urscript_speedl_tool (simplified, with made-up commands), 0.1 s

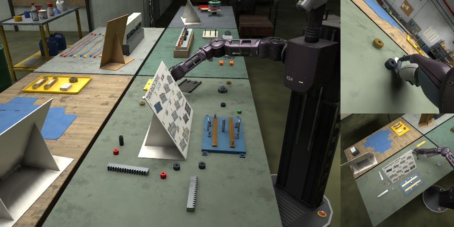R -100 742 1602, -21 98 3, -97 -21 14, 0, tips 27 66 79, 24 90 102, 5 33 54, -8 32 49, -18 32 46. Base. Camera 739, -1 46 89, 100 2 0

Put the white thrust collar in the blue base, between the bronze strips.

speedl(in_tool([0.035, -0.072, -0.017, 0.00, 0.00, 0.00]), a=5)
rq_move(253)
set_thumb([0.000, 0.000, 0.000])
set_index([-0.010, 0.006, 0.005])
set_middle([0.000, 0.000, 0.000])
set_ring([0.000, 0.000, 0.000])
set_little([0.000, 0.000, 0.000])
set_base([0.000, 0.000, 0.00])
